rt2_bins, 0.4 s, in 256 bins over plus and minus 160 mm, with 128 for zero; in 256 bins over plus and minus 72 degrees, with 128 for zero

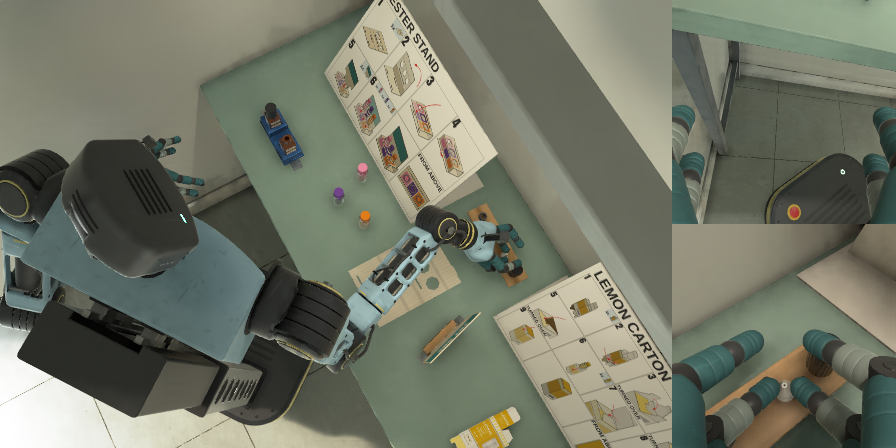R 414 -534 840, 21 -79 -57, -97 -26 0, 25, tips 19 -21 131, 19 20 131, -19 12 131, -19 -11 130. L 290 210 808, 55 -54 -64, -55 -81 21, 112, tips 19 66 131, 19 -66 131, -19 -66 131, -19 66 131. Base. Camera 5 -304 2177, 22 10 -97, 43 -90 0

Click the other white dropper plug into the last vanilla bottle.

0 126 133 147 128 128 128 199 128 128 128 128 128 128 128 128 128 128 128 128 128 128 128 128 128 128 0 128 128 128 128 128 128 128 128 128 128 128 128 128 128 128
